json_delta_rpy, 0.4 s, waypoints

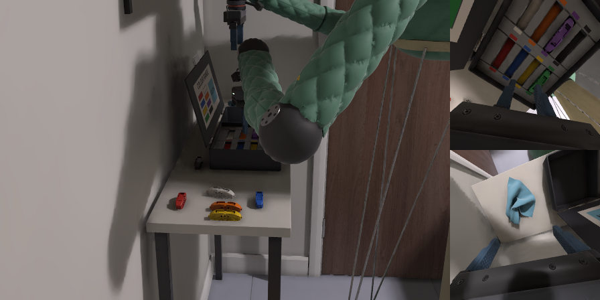R 644 -450 255, 0 0 -100, 0 100 0, 110. L 507 31 104, 0 0 -100, -87 -50 0, 38. Base. Camera 274 1470 593, 20 -91 -35, -98 -21 -2

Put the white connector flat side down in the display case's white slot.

{"right": {"position": {"x": 0.2, "y": -0.4, "z": -0.3}, "rotation": {"roll": -0.1, "pitch": 0.0, "yaw": 0.0}}, "left": {"position": {"x": 4.8, "y": 85.9, "z": -3.4}, "rotation": {"roll": 0.0, "pitch": 0.1, "yaw": 17.4}}}
